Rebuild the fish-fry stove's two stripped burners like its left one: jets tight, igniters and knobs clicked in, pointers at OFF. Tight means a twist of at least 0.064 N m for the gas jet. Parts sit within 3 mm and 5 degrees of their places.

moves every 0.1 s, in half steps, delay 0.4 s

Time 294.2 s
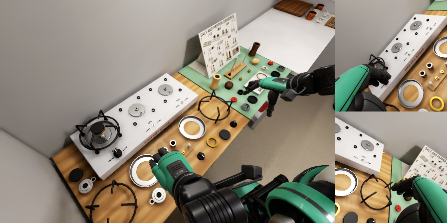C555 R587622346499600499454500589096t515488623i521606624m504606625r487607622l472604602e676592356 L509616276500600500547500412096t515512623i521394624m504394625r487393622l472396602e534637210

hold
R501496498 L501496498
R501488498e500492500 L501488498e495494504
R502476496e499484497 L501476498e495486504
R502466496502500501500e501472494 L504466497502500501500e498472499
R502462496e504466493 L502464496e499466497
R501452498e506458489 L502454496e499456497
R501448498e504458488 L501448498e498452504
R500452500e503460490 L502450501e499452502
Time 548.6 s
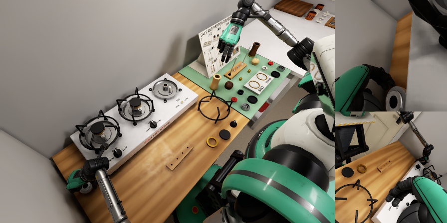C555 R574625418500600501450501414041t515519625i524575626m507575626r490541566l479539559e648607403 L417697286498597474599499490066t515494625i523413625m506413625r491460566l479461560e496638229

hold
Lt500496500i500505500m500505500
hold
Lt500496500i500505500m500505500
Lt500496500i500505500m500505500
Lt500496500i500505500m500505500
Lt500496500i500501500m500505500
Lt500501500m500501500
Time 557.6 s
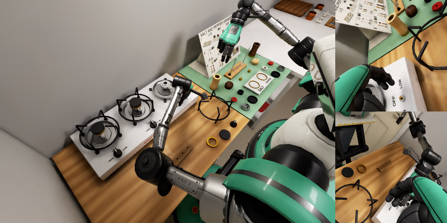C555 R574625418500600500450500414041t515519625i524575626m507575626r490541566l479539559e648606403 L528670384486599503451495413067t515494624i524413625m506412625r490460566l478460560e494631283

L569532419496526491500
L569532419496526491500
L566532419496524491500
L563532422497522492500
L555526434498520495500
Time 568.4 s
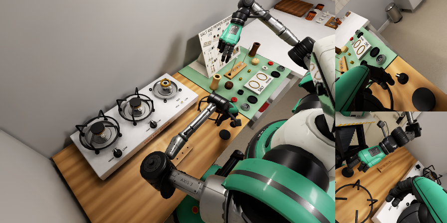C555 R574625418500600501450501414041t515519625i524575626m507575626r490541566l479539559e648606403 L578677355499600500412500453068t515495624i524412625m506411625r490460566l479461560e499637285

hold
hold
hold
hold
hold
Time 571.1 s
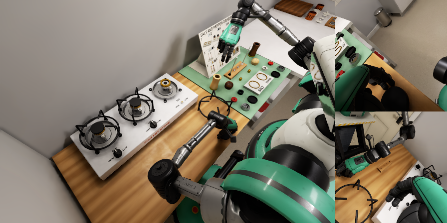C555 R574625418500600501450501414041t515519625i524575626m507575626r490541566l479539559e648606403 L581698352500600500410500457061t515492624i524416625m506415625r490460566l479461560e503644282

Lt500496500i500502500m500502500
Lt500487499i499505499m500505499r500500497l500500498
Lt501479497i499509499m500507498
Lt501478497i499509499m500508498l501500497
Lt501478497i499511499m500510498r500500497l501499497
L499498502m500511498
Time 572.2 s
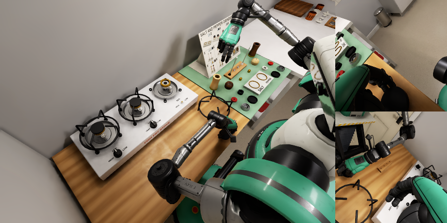C555 R574625418500600501450501414041t515519625i524575626m507575626r490541566l479539559e648606403 L581698353500600500410500457051t515487624i524421625m506420625r490460561l479460555e503644282

L501496498
L501472498r500499498l500499498
L500444500
L495418504500498500500
L488404510500494500500
L470408523498488499500r500499499
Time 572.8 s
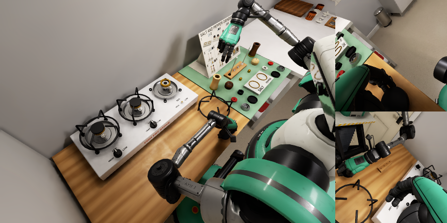C555 R574625418500600501450501414041t515519625i524575626m507575626r490541566l479539559e648606403 L581697352500600500410500457051t515487625i524421625m506420625r490459558l478459552e502644282

L454420537498480499500
L439442549500474500500
L427462559500468500500
L422476563500466500500e486476502
L420480562500466500500
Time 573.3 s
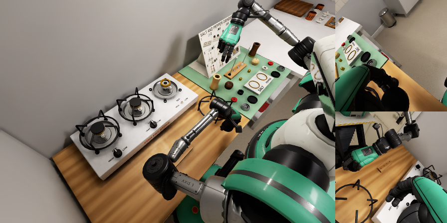C555 R574625418500600501450501414041t515519625i524575626m507575626r490541566l479539559e648606403 L576675356500600500413500451051t515487625i524421625m506420625r490458556l478458551e497636285

L420482564500464500500
L420484562501464503500
L420482562501466503500
L420482562502466501500
L420482564502466501500
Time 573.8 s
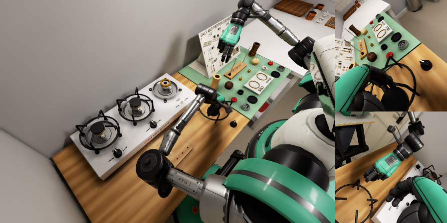C555 R574625418500600501450501414041t515519625i524575626m507575626r490541566l479539559e648606403 L556666372501600500431500427051t515487625i524421625m506420625r490457556l478458551e494630286

L420484564502464501500
L420482562502464501500
L422484563501466503500e509472534
L422482563501466503500
L420482564502464501500
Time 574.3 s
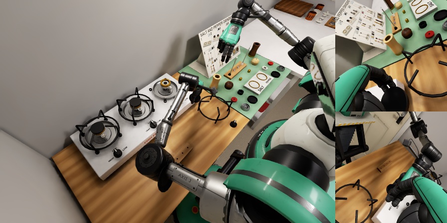C555 R574625418500600501450501414041t515519625i524575626m507575626r490541566l479539559e648606403 L534662390500600500459500409051t515487625i524421625m506420625r490457556l478458551e495626291

L420486564502464501500
L423492562501466503500
L440506550501474503500
L460518533501482503500
L480514517501490503500
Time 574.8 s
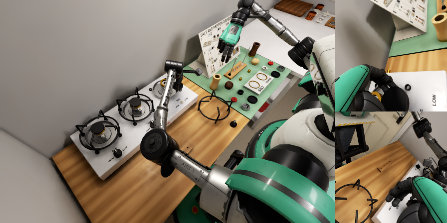C555 R574625418500600501450501414041t515519625i524575626m507575626r490541566l479539559e648606403 L513658407501600500491500400051t515487625i524421625m506420625r490457556l478458551e500619302

hold
L500498500
hold
L501500498502500501500
L502504501
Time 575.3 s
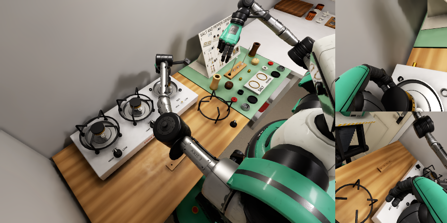C555 R574625418500600501450501414041t515519625i524575626m507575626r490541566l479539559e648606403 L501661417501600499509499400051t515487625i524421625m506420625r490457556l478458551e507616309

L500508500
L500512500
L500514500
L501514498
L501512498
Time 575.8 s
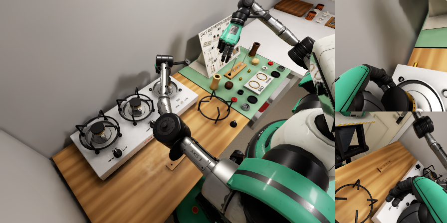C555 R574625418500600501450501414041t515519625i524575626m507575626r490541566l479539559e648606403 L501661417500600500509500400051t515487625i524421625m506420625r490457556l478458551e507616309

hold
hold
hold
Lt501484498i499508499m500508498
Lt500494500i500503500m500503500
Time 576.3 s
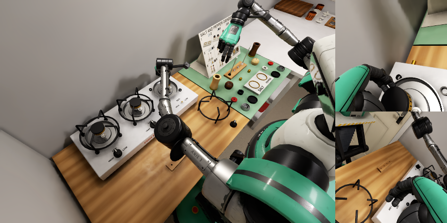C555 R574625418500600501450501414041t515519625i524575626m507575626r490541566l479539559e648606403 L501665417500600500509500400051t515487625i524421625m506420625r490457556l478458551e508618309

Lt500501500i500499500m500499500
Lt500501500i500498500m500499500
Lt500501500i500498500m500498500
Lt500502500i500498500m500498500
Lt500505500i500495500m500494500r500501502l500501501
Lt500507500i500493500m500493500r500503503
Lt500505500m500495500r500502506l501502505
Lt500502500r500501504l501501504
L503486499t500496500i500504500m500505500r500500507l501501507
L503464499500502500500
L521450490500508500500e482482491
L551452475500518500500t500501500i499500500m500501500e470492475
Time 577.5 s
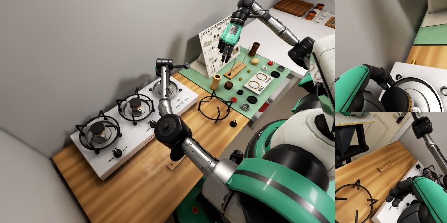C555 R574625418500600501450501414041t515519625i524575626m507575626r490541566l479539559e648606403 L501666417500600500509500400068t515495625i524412626m506412626r490460560l478460554e508618309

L575470460498526499500t500495500i500502500m500503499
L586494455498532499500t500499500i500501500m500501500
L594510454498534499500t500497500i500502500m500502500
L594518454498534499500t501490499i500506499m500505499r500500498l500500498
L594520454499534497500t500499500i500500499m500499500r500500501l500501500
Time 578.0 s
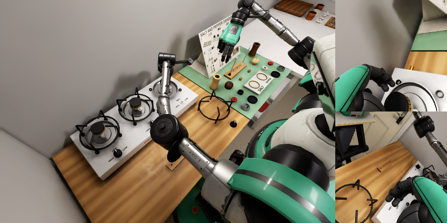C555 R574625418500600500450501414041t515519625i524575626m507575626r490541566l479539559e648606403 L508656414499600501500501400061t515492625i523416626m506416626r490460566l479461559e502616304

L595518452499534497500t500501500i500499500r500500501l500500501e497520485
L595518452498534499500
L594520454498534499500
L594520454500534500500
L594518454500534500500
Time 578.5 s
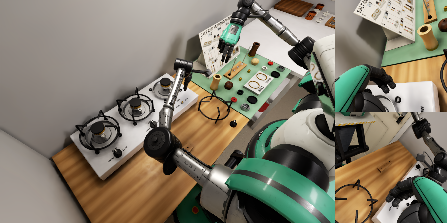C555 R574625418500600500450501414041t515519625i524575626m507575626r490541566l479539559e648606403 L533659401500600500469500405050t515485624i524420625m506420625r490460565l479461559e500623298

L593516456498534499500
L594518454498532499500
L593518456501532498500e515512510
L594518454501534498500
L591520455498534499500
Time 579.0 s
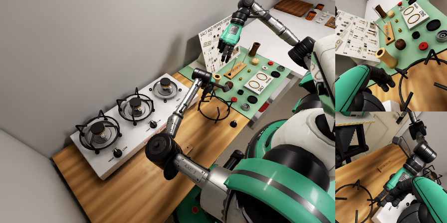C555 R574625418500600501450501414041t515519625i524575626m507575626r490541566l479539559e648606403 L558664389499600501441500419056t515489625i524417625m506417625r490460566l479461560e502629298

L590526456498532499500
L581540461500528500500
L568560465500524500500
L547568475500518500500
L525564486
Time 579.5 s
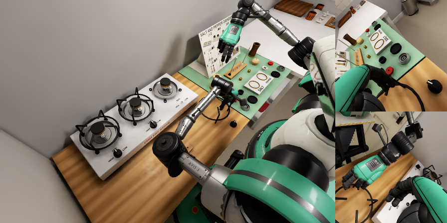C555 R574625418500600501450501414041t515519625i524575626m507575626r490541566l479539559e648606403 L583669376500600500419500441056t515489625i524417625m506417625r490460566l479461560e509633302

L509546496501502498500
L501520498
hold
hold
L500500500
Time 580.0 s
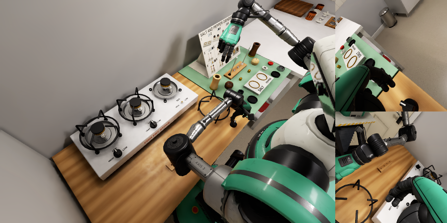C555 R574625418500600501450501414041t515519625i524575626m507575626r490541566l479539559e648606403 L597685370499600500411500455056t515489625i524417625m506417625r490460566l479461560e515639301

L500508500t500495500i500505500m500505500
L500524500
L499536502500502500500m500505500
L499540502t500490499i500504500m500504499r500500499l500500499
L500536500t500499500i500501500m500501500r499500500
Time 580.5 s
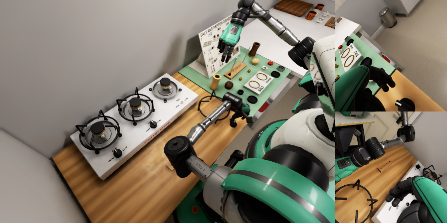C555 R574625418500600501450501414041t515519625i524575626m507575626r490541566l479539559e648606403 L597687369500600501411500455055t515488625i524418625m506418625r490460566l479461560e515640301

L500530500t500501500
L501518498
hold
L500500500r501500500
hold
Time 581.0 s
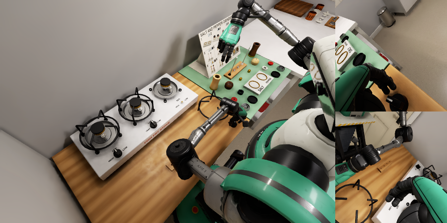C555 R574625418500600501450501414041t515519625i524575626m507575626r490541566l479539559e648606403 L597697370500600500410500456043t515482624i524423625m506423625r490460566l478461559e517643300

hold
Lt500495500i500505500m500505500l500500501
hold
Lt500495500i500505500m500505500
Lt500496500i500505500m500505500
Lt500496500i500505500m500505500
Lt500496500i500505500m500505500
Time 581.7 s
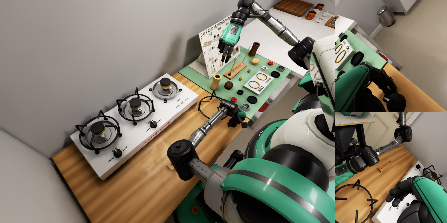C555 R574625418500600501450501414041t515519625i524575626m507575626r490541566l479539559e648606403 L597698370500600501410500456039t515480625i524426625m506426625r490460566l478461560e518644299

Lt500500499i500501500m500502500
Lt501488497i499505498m500505498r500500499l501500499
Lt502475493i499511497m500510496r500500497l501500497
Lt503466488i498516495m500515493
Lt503468489m500514494r500500497
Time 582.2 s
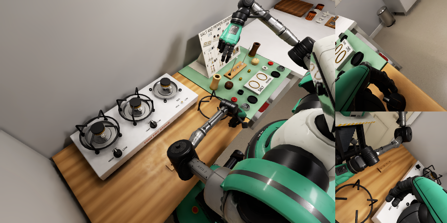C555 R574625418500600501450501414041t515519625i524575626m507575626r490541566l479539559e648606403 L597698370500600501410500456032t515478625i524431626m506431626r490460566l478461560e518644299

Li498517495m500515494r500500497l500500498
Ll501500498
Lr500500497l501500498
Li497515495r499500497l500499498
hold
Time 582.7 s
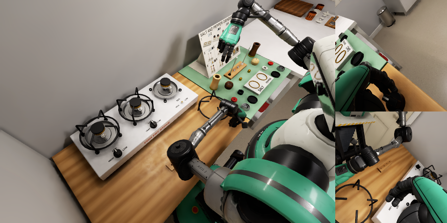C555 R574625418500600501450501414041t515519625i524575626m507575626r490541566l479539559e648606403 L597698370500600501410500456027t515475624i524432625m506432625r491460562l479461557e518644299

Lr500499497l500500498
L500484500r500499498l500499498
L500456500e488480510
L496428500500498500500
L487408503498494499500t504468488r500499499l500499499
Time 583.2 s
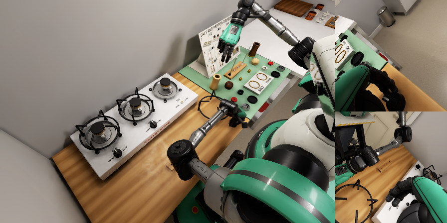C555 R574625418500600501450501414041t515519625i524575626m507575626r490541566l479539559e648606403 L597698370500600501410500456027t515475624i525433625m507432625r490460559l479460554e518644299

L468406510498484499500
L441420519499472502500
L419446526499462502500i497516495r499499499l500500499
L405472532500456500500
L398488533500452500500
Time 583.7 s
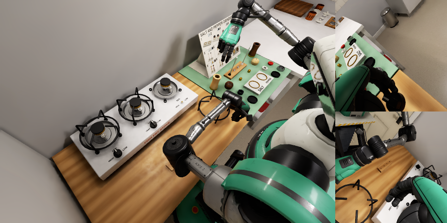C555 R574625418500600501450501414041t515519625i524575626m507575626r490541566l479539559e648606403 L594679371501600501413501451027t515475624i525433625m507432625r490459557l478458552e512637301

L398494533500452500500
L397498534500452500500
L397498534499450502500e477490479
L397498534499450502500e480488483
L397496534500450500500
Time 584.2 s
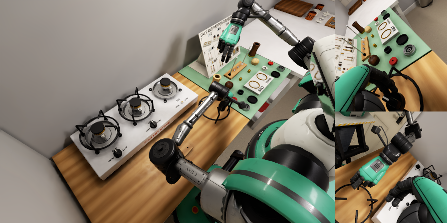C555 R574625418500600501450501414041t515519625i524575626m507575626r490541566l479539559e648606403 L568670379500600501440501420027t515475624i524433625m507432625r490458556l478458551e502634294

L395500534500452500500
L398504533501452503500
L410512530501456503500
L434524522501468503500
L460526511499480502500
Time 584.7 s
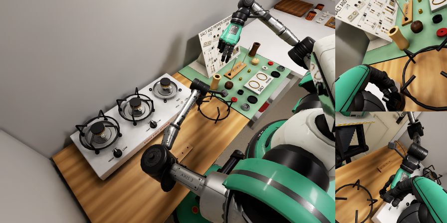C555 R574625418500600501450501414041t515519625i524575626m507575626r490541566l479539559e648606403 L540670389501600500483500401027t515475624i524433625m507432625r490458556l478458551e497632289

L485514503t505469488r500499500
L497502501
hold
L502498501502500501500
hold
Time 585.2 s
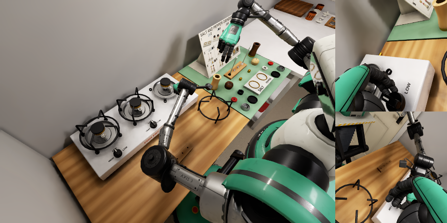C555 R574625418500600501450501414041t515519625i524575626m507575626r490541566l479539559e648606403 L524675394500600499509499400027t515475624i524433625m507432625r490458556l478458551e498633289

hold
L500502500494502499500
L498506499490502497500
L499512502
L500520500498502499500
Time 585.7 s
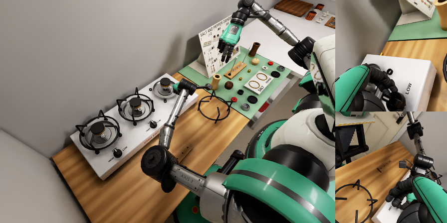C555 R574625418500600501450501414041t515519625i524575626m507575626r490541566l479539559e648606403 L524675394499600500509500400027t517475624i524432625m507433625r490457556l478458551e498633289

L499522497
L498518499500500500500
L500516500
L502516501
L501522498t502469489
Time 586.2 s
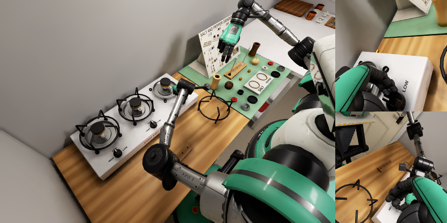C555 R574625418500600501450501414041t515519625i524575626m507575626r490541566l479539559e648606403 L524679394501600496507496400027t517475624i524432625m507433625r490457556l478458551e499633290

L501526498e500502500
L499526497
hold
L499516497
L499506497
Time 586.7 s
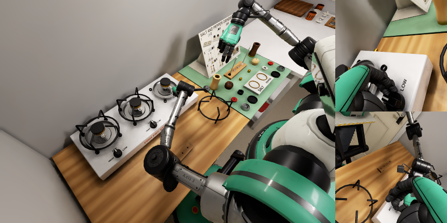C555 R574625418500600501450501414041t515519625i524575626m507575626r490541566l479539559e648606403 L524680394501600497508497400027t517475624i524433625m506433624r490457556l478458551e500634290

L501498498
L501492498
L501490498
hold
hold
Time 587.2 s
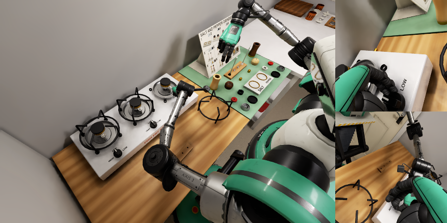C555 R574625418500600501450501414041t515519625i524575626m507575626r490541566l479539559e648606403 L524680394501600496508496400027t517475624i524433625m506433624r490457556l478458551e499633290

L500494500t501484496i499509498m500508497
L500496500t500501500i500501500m500501500
Li500499500m500499500
Lt500501500i500498500m500498500
Lt500501500i500498500m500498500
Lt500502500i500498500m500498500
Lt499508500i499492500m500492500r500501504l501501503
Lt499507500i499493500l500501503
L501502498t499504500i499495500m500495500r500502507l501502506
